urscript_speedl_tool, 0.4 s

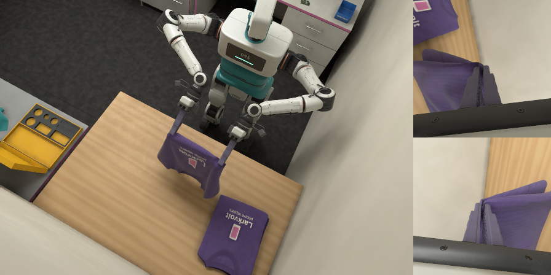R -49 1256 587, -45 55 -70, 30 83 47, 6. L 163 1255 452, -45 55 -71, -30 -84 -46, 6. Base. Camera 2456, 7 91 41, 100 -8 0

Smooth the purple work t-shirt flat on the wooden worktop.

speedl(in_tool([0.032, 0.084, -0.113, -0.37, -0.06, -0.04]), a=5) # right
rq_move(241) # right
speedl(in_tool([-0.032, -0.094, -0.129, 0.38, 0.05, -0.05]), a=5) # left
rq_move(242) # left
set_base([0.000, 0.000, 0.000])
